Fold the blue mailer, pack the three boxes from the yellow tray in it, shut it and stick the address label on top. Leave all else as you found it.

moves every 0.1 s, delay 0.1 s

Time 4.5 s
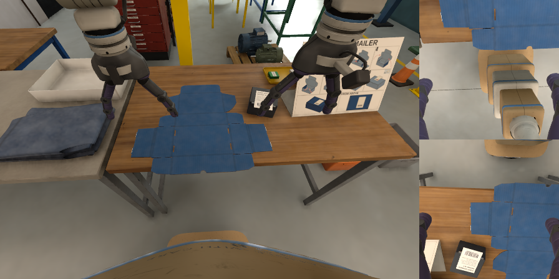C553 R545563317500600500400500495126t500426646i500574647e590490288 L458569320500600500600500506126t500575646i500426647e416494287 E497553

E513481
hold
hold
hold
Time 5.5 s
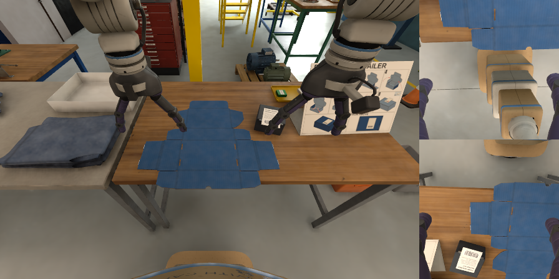C549 R549567315498600501400498501126t500427646i500572647e594492282 L462572323503600498600497508126t500573646i500428647e417497290 E500549

R499515514504501505500t500510500i500489500e506505501 L494513510496483492500t500490500i500511500e488507503
R500515514503502505500t500507499i500490499 L494513510496483492500t500493500i500511500e487512505
R500514514503502505500t500506500i500489500 L494514510496483492500t500494500i500511500
R500515514504501505500t500506500i500489500 L495514510495483492500t500495500i500511500
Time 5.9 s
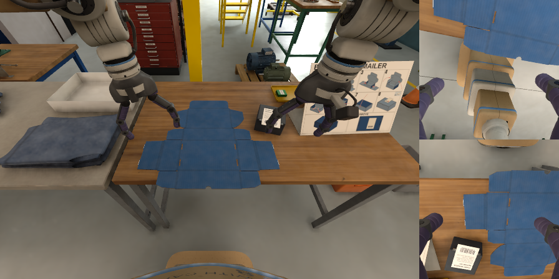C549 R549573322491599505400491502099t500441646i500557647e597496283 L460578328515599493594488533099t500559646i500443647e411501292 E500549

R500514514504501505500t500506500i500488500 L495514511495483493500t500494500i500504500
R500514514504502505500t500507500i500489500 L495514510496483493500t500493500i500504500
R500514514504502505500t500507500i500488500 L494514510496483492500t500501500i500505500
R499514513504501505500t500508500i500488500 L494514510496483492500t500491500i500522498
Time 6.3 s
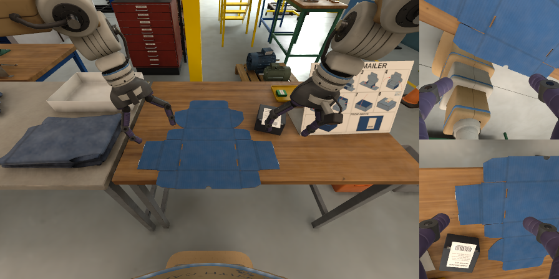C549 R549579328485598510401484504081t500447646i500545647e600500285 L459584332526596492582482554086t500553646i500450647e406507293 E500549

R500515514504501505500t500508500i500488500 L494514510496483493500t500498500i500501500
R500515514503502505500t500508500i500489500 L495513509496484493500i500498500
R500515514503502505500t500508500i500495500 L495514509495483492500t500501499i500489500
R500514514504501505500t500511500i500496500 L495514510495483492500
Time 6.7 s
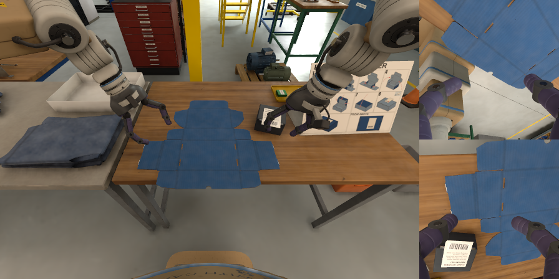C549 R548586335478596515403477505058t500457646i500532647e603507287 L457591337539592493564478574074t500549647i500458647e400516294 E500549

R500514514504501505500t500512500 L494514510496483493500
R500514513504502505500t500503499i500492498 L495513510496483493500
R500515513504502505500t500511497i500479494 L495514509496483492500
R500515514504501505500t500505499i500494499 L495514509496484492500
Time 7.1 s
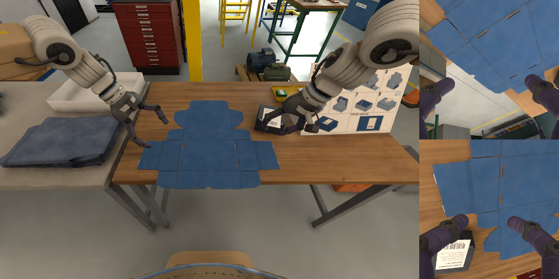C549 R548593341471594520405470506042t500469646i500528647e606513288 L455597342550587498540478589080t500549646i500452646e394525294 E500549

R500514514503501505500t500512498i500489497 L495514509496483492500
R500514514503502505500t500498502i500512503 L495514510495483493500
R500515514504502505500 L495514510495483493500
R500514514504501505500 L496513509496483492500
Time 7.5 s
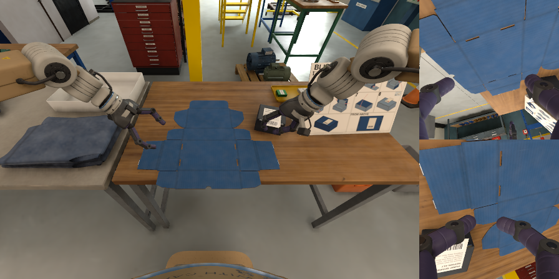C549 R548601349464590525408462506027t500476645i500519645e607522290 L453605348560580507511483598080t500549646i500452646e388536291 E500549

R500514514504501505500 L496514509496483492500
R500515514504502505500t500499500 L495514509496483492500
R500515514504502505500 L495513510496483493500
R500515514504502505500 L496513509495483493500
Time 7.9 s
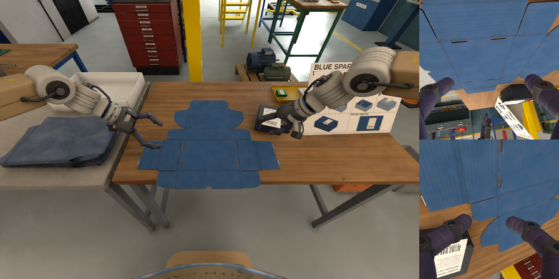C549 R548608356458586531411455506039t500472646i500527646e608529291 L451611352565574518485490598080t500549646i500452646e384545288 E500549

R500514513504501505500 L496514509496483492500
R500514513504501505500 L496514509496483492500
R500515513503502505500 L496513509496483493500
R500515514503502505500 L496513510496483493500
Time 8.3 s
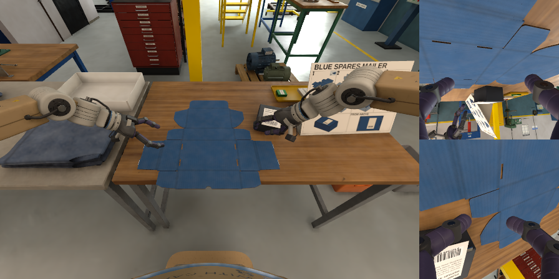C549 R548614362454581535414449505039t500472646i500527646e608534292 L449617357567568528463499593080t500549646i500452646e382551286 E500549

R500514514504501505500 L496514510496483492500
R500515514504501504500 L496514509495483492500
R500514513504502504500 L496513509496483493500
R500515513504502505500 L496513510496483493500
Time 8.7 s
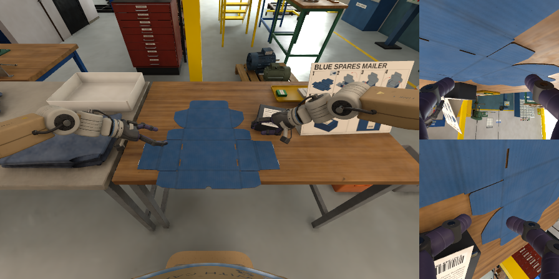C549 R547622369448576540418442504039t500472646i500528646e604544294 L447624362565563542439512578080t500549646i500452646e382560282 E500549

R500513512503502505500 L497512508496484493500
R500508508502501503500 L498508505497490495500
L500501501500496498500
R500499498
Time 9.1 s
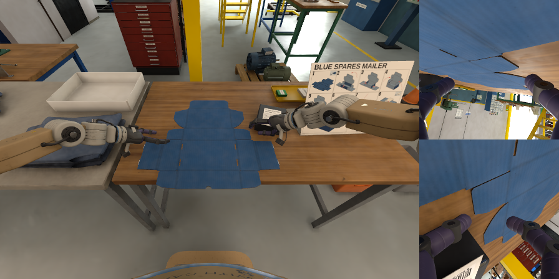C549 R547626374445571544422438504039t500472646i500528646e602549294 L446629366562560550427521565080t500549646i500452646e383565281 E500549

L500498498
hold
hold
R500497498 L501498498
hold
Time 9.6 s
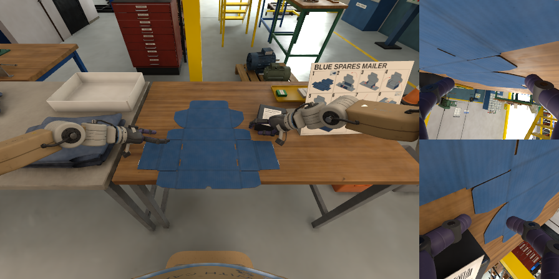C549 R547627374445571544422438504039t500472646i500528646e602549294 L446628366562560551427521565080t500549646i500452646e383565281 E500549

R500497498 L501497498
hold
hold
hold
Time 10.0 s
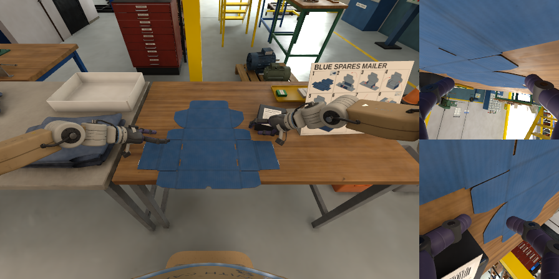C549 R547626374445571544422438504039t500472646i500528646e602549294 L446628366562560551427521565080t500549646i500452646e383565281 E500549

R500505498 L500505499
R500512498 L500512499
R500514498 L500514498
R500512497 L500513496
